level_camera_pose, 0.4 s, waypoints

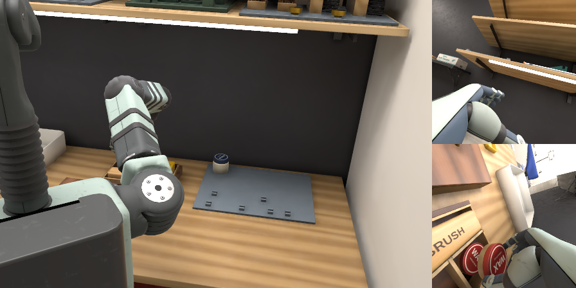R -274 609 1186, 6 94 34, -99 1 14, 35, tips 12 7 104, 13 71 105, 6 38 53, -8 36 47. L -644 309 862, 75 14 65, 55 41 -72, 81, tips 13 10 103, 18 -89 104, 3 -89 105, -11 -90 102. Base. Camera 1496, 2 43 90, 100 -4 0
R431652547506594534401501514035t500500500i500500500m500500500r500500500 L339577465575514565555541428081t500500500i500500500m500500500r500500500 B500500500

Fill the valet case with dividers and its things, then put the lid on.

R431657546505594534401501513020t500512499i501489500r500500501 L339577465575514565556541428081
